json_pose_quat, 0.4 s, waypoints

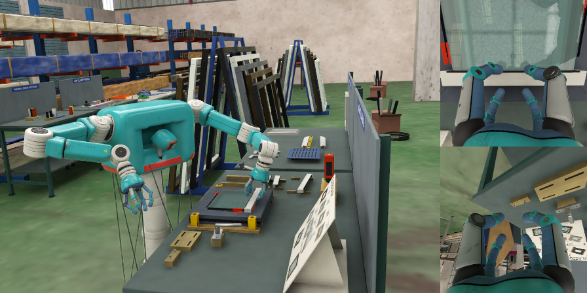R 445 -343 176, 58 -2 -82, 59 70 40, 44, tips 0 -29 123, 28 0 123, 0 29 123, -29 0 123. L 509 187 91, -28 -15 -95, -94 26 23, 50, tips 0 32 123, 32 0 123, 0 -32 123, -32 0 123. Base. Camera 1685 -1109 712, -71 67 -22, 69 72 -5
{"right": {"position": [0.445, -0.343, 0.176], "rotation": [0.283, 0.370, 0.878, 0.110], "gripper": 0.044, "thumb": [0.000, -0.029, 0.123], "index": [0.028, 0.000, 0.123], "middle": [0.000, 0.029, 0.123], "ring": [-0.029, 0.000, 0.123]}, "left": {"position": [0.509, 0.187, 0.091], "rotation": [0.159, 0.607, -0.778, -0.025], "gripper": 0.050, "thumb": [0.000, 0.032, 0.123], "index": [0.032, 0.000, 0.123], "middle": [0.000, -0.032, 0.123], "ring": [-0.032, 0.000, 0.123]}, "base": [0.000, 0.000, 0.000]}

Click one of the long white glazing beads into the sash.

{"right": {"position": [0.445, -0.344, 0.175], "gripper": 0.043, "thumb": [0.000, -0.030, 0.123], "ring": [-0.028, 0.000, 0.123]}, "left": {"position": [0.493, 0.178, 0.095], "rotation": [0.080, 0.614, -0.785, -0.010], "gripper": 0.051, "thumb": [0.000, 0.033, 0.123], "index": [0.033, 0.000, 0.123], "middle": [0.000, -0.032, 0.124]}, "base": [-0.001, 0.000, -0.001]}
